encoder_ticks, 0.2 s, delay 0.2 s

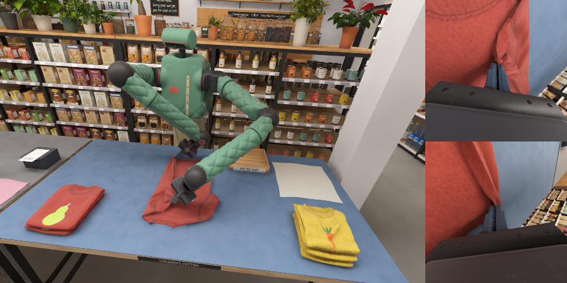R joints 106 -5 -129 110 -74 91 -75, 518 55 29, -1 -71 -71, -1 -71 71, 4. L joints 82 37 -96 80 117 -70 -2, 863 130 34, -22 -48 -85, -53 -67 52, 2. Torso joints 647. Base. Camera 1506 323 711, -87 -5 -49, -9 100 5
3249,1987,585,3300,1206,3082,1190,4,2981,2465,952,2954,3381,1255,2030,2,647,0,0,2048

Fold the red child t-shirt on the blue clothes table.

3251,1991,584,3304,1205,3082,1190,26,2980,2465,953,2956,3380,1257,2032,26,647,0,0,2048
